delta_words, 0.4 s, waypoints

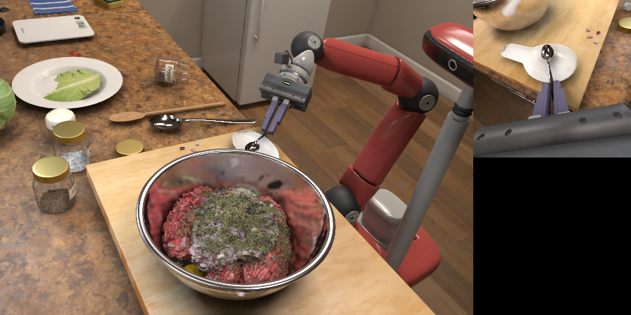R 130 585 879, -37 57 -73, -90 -1 44, 7. Camera 1555, 6 61 79, 100 -10 0

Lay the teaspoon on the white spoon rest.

R down 1 tipaway 0 open 10
